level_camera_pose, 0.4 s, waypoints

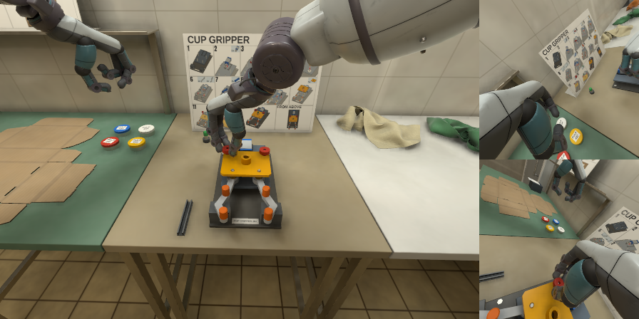R -29 299 455, 0 100 -1, -69 0 73, 15, tips 22 40 153, 34 75 155, 8 76 154. L -321 197 565, 0 100 0, -52 0 -85, 8, tips 24 -38 133, 26 -78 136, 8 -54 93. Base. Camera 392, 0 60 80, 100 0 0
R493575364500600499431500573015t500500500i500500500m500500500 L420549391500600500448500415008t500500500i500500500m500500500 B500500500

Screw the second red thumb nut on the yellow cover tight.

R493575364500600500462500592001t502519494i498489497m500492497 L420549391500600500448500415007t500501500
